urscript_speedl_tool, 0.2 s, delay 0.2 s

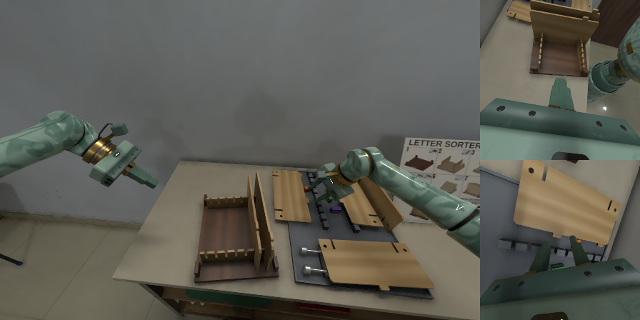R 279 484 402, -29 92 25, -36 -35 86, 38. L -238 335 313, 70 71 -7, -9 0 -100, 0. Base. Head 0 39. Camera 1340, 0 63 78, 100 0 0

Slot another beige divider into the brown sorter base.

speedl(in_tool([-0.017, 0.012, 0.004, 0.38, 0.05, 0.91]), a=5) # right
rq_move(167) # right
speedl(in_tool([0.000, 0.000, 0.000, 0.00, 0.00, 0.00]), a=5) # left
rq_move(255) # left
set_base([0.000, 0.000, 0.00])
set_head([0.00, 0.00])
